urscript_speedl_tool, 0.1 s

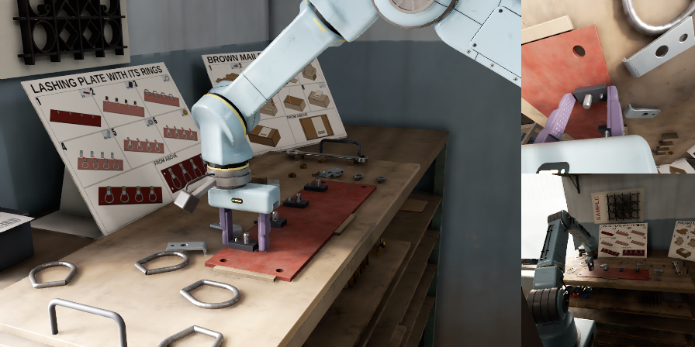R -52 335 852, 1 100 1, -91 0 42, 51. Base. Camera 1187, 0 26 96, 100 2 0

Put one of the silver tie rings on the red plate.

speedl(in_tool([-0.006, -0.002, -0.107, 0.00, 0.00, 0.00]), a=5)
rq_move(78)
set_base([0.000, 0.000, 0.00])
